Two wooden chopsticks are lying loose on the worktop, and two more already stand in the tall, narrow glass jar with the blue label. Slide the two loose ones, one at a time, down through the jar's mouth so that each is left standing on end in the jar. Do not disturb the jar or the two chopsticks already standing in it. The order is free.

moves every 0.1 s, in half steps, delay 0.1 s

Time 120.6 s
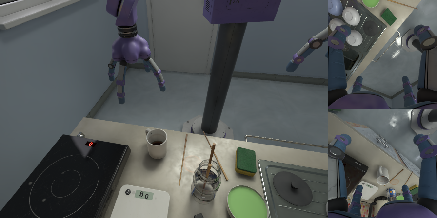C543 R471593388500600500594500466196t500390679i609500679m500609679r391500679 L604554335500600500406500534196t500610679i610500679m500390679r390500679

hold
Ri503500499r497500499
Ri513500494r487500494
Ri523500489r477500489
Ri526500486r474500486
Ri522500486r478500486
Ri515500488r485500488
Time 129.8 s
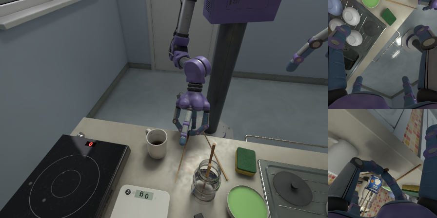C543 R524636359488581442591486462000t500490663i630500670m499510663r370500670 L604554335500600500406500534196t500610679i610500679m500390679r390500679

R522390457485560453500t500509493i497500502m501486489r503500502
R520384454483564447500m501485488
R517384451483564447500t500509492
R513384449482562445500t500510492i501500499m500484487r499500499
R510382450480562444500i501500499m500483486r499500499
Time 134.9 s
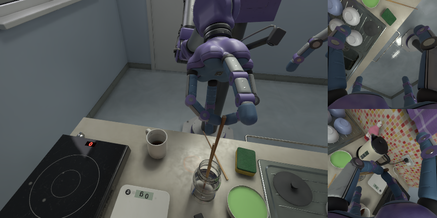C543 R527569307498558418400500503000t500490663i615500677m499509663r385500677 L604554335500600500406500534196t500610679i610500679m500390679r390500679

R484592496502500494500
R488586497
R492578499500500496500
R496566498
R498556499
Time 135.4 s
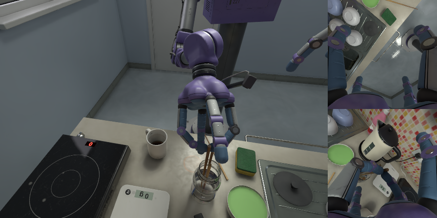C543 R524591306500558419400503503000t500490663i615500677m499509663r385500677 L604554335500600500406500534196t500610679i610500679m500390679r390500679

R500542500
R499532502
R500518500
R500508500
hold
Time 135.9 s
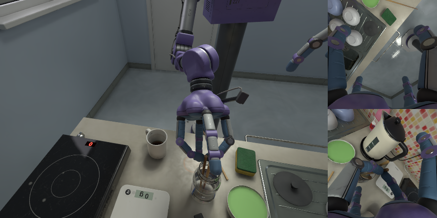C543 R524598306500558419400503503000t500490663i615500677m499509663r385500677 L604554335500600500406500534196t500610679i610500679m500390679r390500679

hold
Rt500503497m500495496
Rt500499500m500499500
R500500500t500498500m500502500
Rt500496500m500505500
Rt500493500i509500496m500509500r491500496
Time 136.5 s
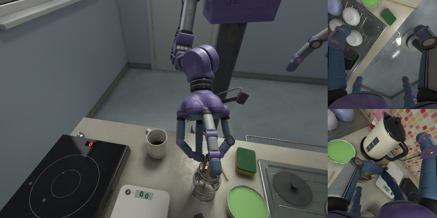C543 R524598306500558419400503503003t500488663i615500677m499511663r385500677 L604554335500600500406500534196t500610679i610500679m500390679r390500679

Rt500494500i519500490r481500490
Ri520500489r480500489
Ri516500489m501502500r484500489
Ri512500491r488500491
Ri509500492r490500492
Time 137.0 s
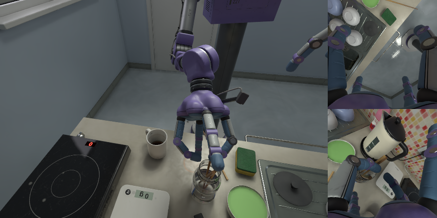C543 R524598306500558419400503503016t500482663i638500664m500518663r362500664 L604554335500600500406500534196t500610679i610500679m500390679r390500679

Ri507500494r492500494
Ri504500496
hold
R500498500t500496500m500504500r498500498
R500484500i501500499
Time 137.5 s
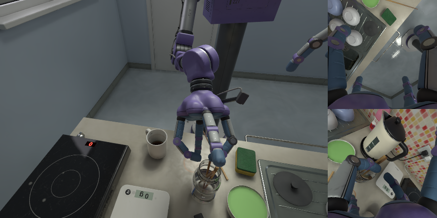C543 R524598306500558419400503503018t500481663i645500658m500519663r356500659 L604554335500600500406500534196t500610679i610500679m500390679r390500679

R501466503501498503500
R506454507501490513500
R510450513501478529500
R517458522502460546500
R521470533505446559500
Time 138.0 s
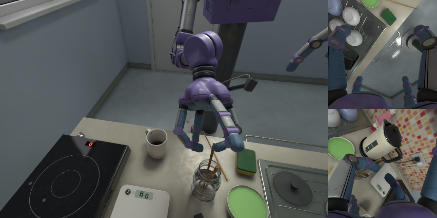C543 R526587309501559419402483487024t500478663i646500657m500522663r356500659 L604554335500600500406500534196t500610679i610500679m500390679r390500679

R523486542507436566500
R526498550506430568500
R530514558503428571500
R532526562498428571500
R531540565498430571500
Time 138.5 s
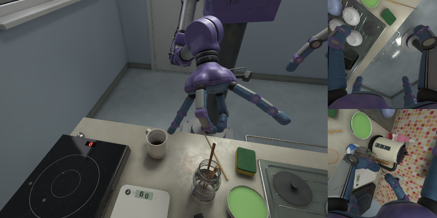C543 R534588323510565425455435439024t500478663i646500657m500522663r356500659 L604554335500600500406500534196t500610679i610500679m500390679r390500679

R529548569498430571500
R528558568499428569500
R524566567500426567500
R519574567503424564500
R518580566504422562500
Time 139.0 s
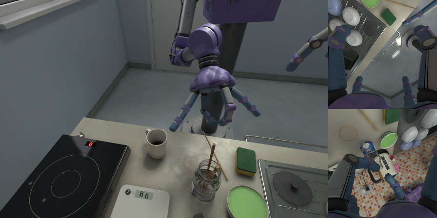C543 R541604341514572432543433439024t500478663i646500657m500522663r356500659 L604554335500600500406500534196t500610679i610500679m500390679r390500679

R512586564502422562500
R508592562500424561500
R505594559497428558500
R503596555496432555500
R498590545497440549500
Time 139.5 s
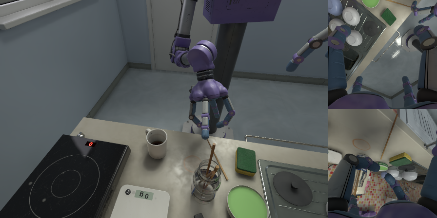C543 R543628357515580442596474489024t500478663i646500657m500522663r356500659 L604554335500600500406500534196t500610679i610500679m500390679r390500679

R498578536495450542500
R498560525496460531500
R501542518495472522500
R501522509497484512500
hold
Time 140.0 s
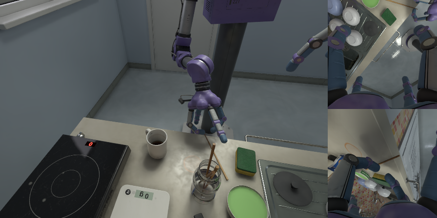C543 R543642363513581443598500522024t500478663i646500657m500522663r356500659 L604554335500600500406500534196t500610679i610500679m500390679r390500679

hold
R501500498500502500500
hold
hold
R499518502
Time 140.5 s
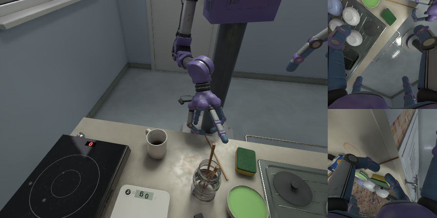C543 R543642363513581443598500522024t500478663i646500657m500522663r356500659 L604554335500600500406500534196t500610679i610500679m500390679r390500679

R499534502
R499540502
R500532500
R500524500
R500516500
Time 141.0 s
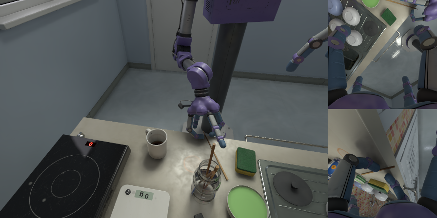C543 R543650363513581443598500522024t500478663i646500657m500522663r356500659 L604554335500600500406500534196t500610679i610500679m500390679r390500679

hold
hold
Rt500504501m500496501r498500498
R499504502
Rt500504500m501495500
Rt500505500m501495500
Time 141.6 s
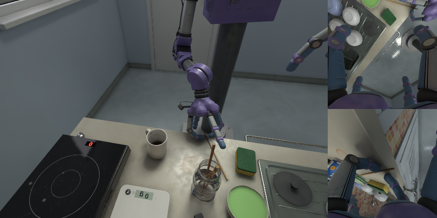C543 R543650363513581443598500522017t500482663i646500657m499519663r357500660 L604554335500600500406500534196t500610679i610500679m500390679r390500679

Rm501495500
Rt500504501m501495500
Rt500504501m501495500
Rt500504501m501495500
Rt500504500m501495500
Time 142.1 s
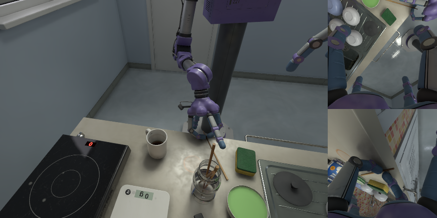C543 R543650363513581443598500522003t500489662i646500657m499511663r357500660 L604554335500600500406500534196t500610679i610500679m500390679r390500679

Rt500504500m501495500
Rt500501499i500500501m501498498
Rt500505497i496500504m501492494r501500500
Rt500508493i492500506m501487489r505500504
Rt500509493i492500506m501486488r508500506
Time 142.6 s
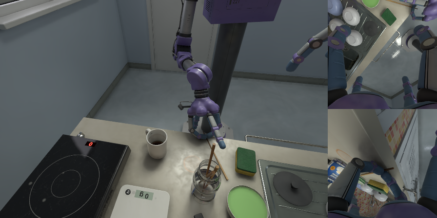C543 R543651363513581443598500522000t500491662i644500659m499509662r359500662 L604554335500600500406500534196t500610679i610500679m500390679r390500679

Ri492500506r506500505
R502496501i492500506r504500503
R500482500i492500505r502500501
R501460498t500507494i492500505m501488490
R499442497t500504497i492500505m501492494r502500501
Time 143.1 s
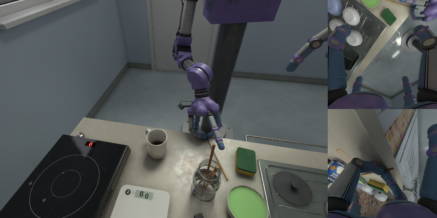C543 R543648363513581443598500522000t500492662i631500669m499509662r370500670 L604554335500600500406500534196t500610679i610500679m500390679r390500679

R500426496498496499500i492500505m501493495r505500503
R497410492498492499500i491500505r506500503
R492394488496488500500t500505496i491500504m500491493r505500503
R486382483492488499500t500506495i493500504m500490492r504500502
R481376479488492497500t500507495m501488491r505500502
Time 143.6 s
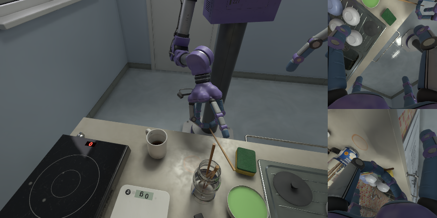C543 R542625361516580442596501527000t500492662i619500675m499509663r376500674 L604554335500600500406500534196t500610679i610500679m500390679r390500679

R473374476486500496500t500508494i498500501m501487490r503500502
R469376476484506496500t500509493m501486488r504500502
R465376474484512496500t500508493i499500500m500487489r504500501
R466386473489524485500m500486488r501500500
R470400474495544465500r502500500
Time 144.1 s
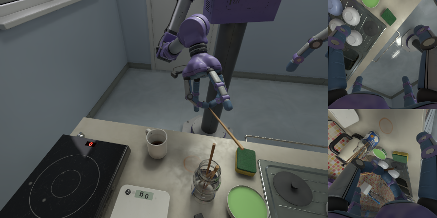C543 R534592355516571431597500523000t500492662i615500677m499509663r383500677 L604554335500600500406500534196t500610679i610500679m500390679r390500679

R475416476500558450500t500509493r502500501
R481430479503562442500
R485442479502562440500
R485450479502562438500
R487452479502560438500
